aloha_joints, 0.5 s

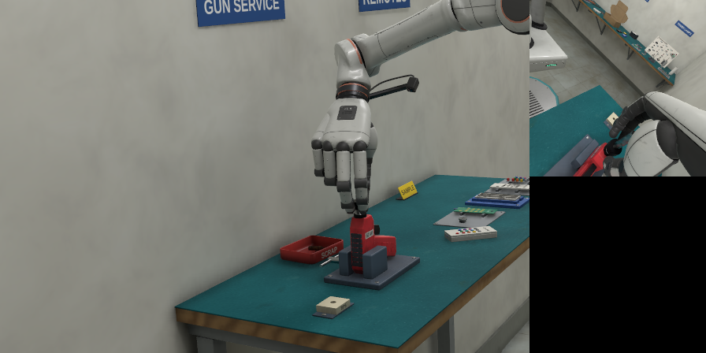R joints 12 28 81 -6 113 -162, 584 -3 937, 0 0 -100, -33 94 0, 34, tips 22 39 176, 34 94 178, 9 95 178, -14 57 94, -30 56 85. Torso joints 405. Base. Camera -253 1314 1305, 62 -76 -20, -78 -62 -7
[0.203, 0.480, 1.411, -0.109, 1.974, -2.836, 0.25, 0.022, 0.039, 0.176, 0.034, 0.094, 0.178, 0.009, 0.095, 0.178, -0.014, 0.057, 0.094, -0.030, 0.056, 0.085, 0.405, 0.000, 0.000, 0.000]

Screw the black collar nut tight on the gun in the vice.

[0.201, 0.478, 1.417, -0.105, 1.969, -2.834, 0.19, 0.021, 0.043, 0.176, 0.034, 0.089, 0.178, 0.009, 0.090, 0.178, -0.014, 0.058, 0.094, -0.030, 0.056, 0.085, 0.405, 0.000, 0.000, 0.000]
